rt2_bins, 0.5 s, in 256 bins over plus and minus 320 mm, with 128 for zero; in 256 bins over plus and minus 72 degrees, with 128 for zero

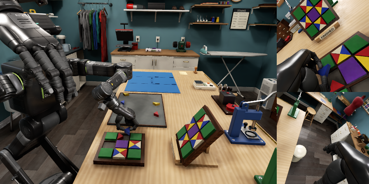R 556 -400 417, 0 0 -100, 100 0 0, 96, tips 15 -12 123, 21 106 124, 4 106 125, -13 107 122, -28 104 102. L 512 16 55, 4 2 -100, -92 -38 -4, 11, tips 18 -28 107, 18 -64 108, 6 -44 69, -10 -41 61, -21 -40 55. Camera 854 -631 540, -38 85 -36, 91 41 2

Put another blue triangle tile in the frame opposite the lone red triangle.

0 128 128 128 128 128 128 0 128 128 128 128 128 128 128 128 128 128 128 128 128 128 128 128 127 127 128 128 128 234 128 128 128 128 128 128 128 128 128 128 128 128 128 128 128
